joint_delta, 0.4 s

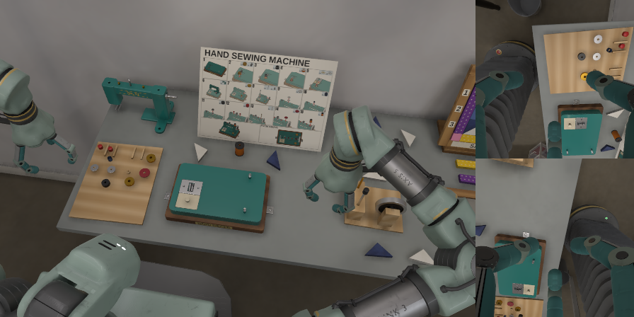R joints 114 62 -93 114 -118 128 28, 409 -332 289, 0 0 -100, -94 34 0, 41, tips 0 -29 147, 25 15 146, -25 15 146. L joints 118 63 -99 114 -115 123 37, 409 328 287, 0 0 -100, 88 48 0, 80, tips 0 48 147, 41 -24 146, -41 -24 147. Torso joints 409. Base. Camera -34 -193 1047, 56 9 -83, 17 -99 1

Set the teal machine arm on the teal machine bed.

R498495500497500499502501t500501499i500500500m500500500 L498500498494499498495501t500500500i500500500m499500500 B529576413
